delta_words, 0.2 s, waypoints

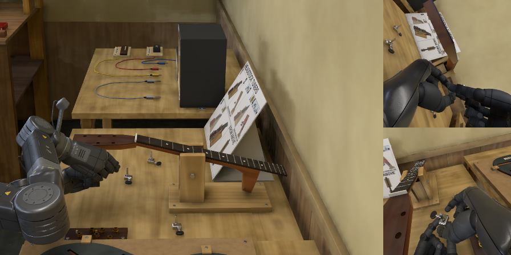R -210 703 1385, 28 72 64, 91 1 -41, 20, tips 15 22 125, 15 72 125, 6 43 73, -10 39 63, -21 39 57. L -220 719 1397, 88 -26 -40, -42 -3 -91, 5, tips 16 -33 124, 16 -61 126, 7 -45 63, -10 -42 56, -22 -42 51. Base. Camera 865, 1 39 92, 100 -2 0

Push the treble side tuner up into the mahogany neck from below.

R left 5 up 19 near 10 open 1t500500500i500499500m500500502r500500501l500500501 L right 0 close 5t501484494i503519493m500500500r500500500l500500500 B500500500
